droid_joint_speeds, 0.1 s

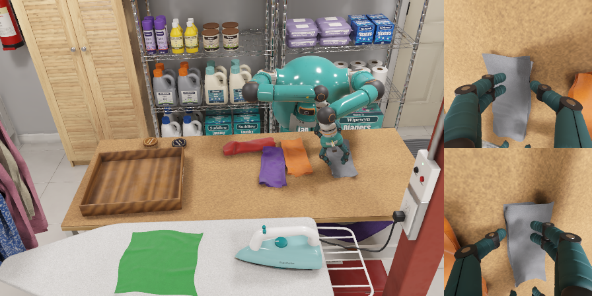R joints 133 45 -78 108 107 -74 2, 421 67 60, 0 26 -96, 0 96 26, 40, tips 0 -29 146, 12 28 147, -12 28 147. L joints 138 35 -97 61 -74 99 -38, 607 74 60, 0 27 -96, 0 -96 -27, 39, tips 0 29 145, 12 -28 147, -12 -28 147. Torso joints 334. Base. Camera 1969 -216 1102, -81 -12 -58, -11 99 -5

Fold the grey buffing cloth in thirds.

[0.25, -0.25, -0.16, -0.26, 0.16, -0.31, 0.00, 0.69, 0.000, 0.000, 0.000, 0.000, 0.000, 0.000, 0.000, 0.000, 0.000, -0.05, 0.28, 0.16, 0.22, 0.12, -0.21, 0.05, 0.69, 0.000, 0.000, 0.000, 0.000, 0.000, 0.000, 0.000, 0.000, 0.000, -0.007, 0.000, 0.000, 0.00]
